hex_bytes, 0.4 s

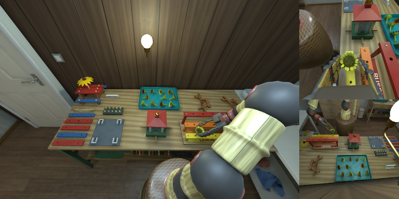R 359 738 370, -57 82 1, 1 0 100, 57. Base. Camera 927, 0 74 67, 100 0 0

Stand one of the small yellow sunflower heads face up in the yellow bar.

7E580482C8048087FB9A8800800800
